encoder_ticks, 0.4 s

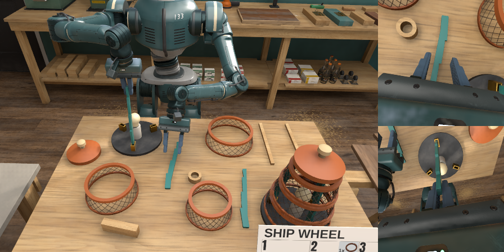R joints 102 26 -88 83 -73 102 58, 473 -103 257, -15 0 -99, 3 -100 0, 7. L joints 52 18 -59 91 -151 83 49, 573 55 67, 53 -7 -85, -13 -99 0, 42. Torso joints 484. Base. Camera 1286 109 766, -77 1 -63, -1 100 2
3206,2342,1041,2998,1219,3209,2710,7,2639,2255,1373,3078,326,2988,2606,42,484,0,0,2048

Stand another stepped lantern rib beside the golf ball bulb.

3202,2347,1010,3009,1218,3176,2707,0,2623,2237,1357,3001,311,2924,2590,42,485,0,0,2048
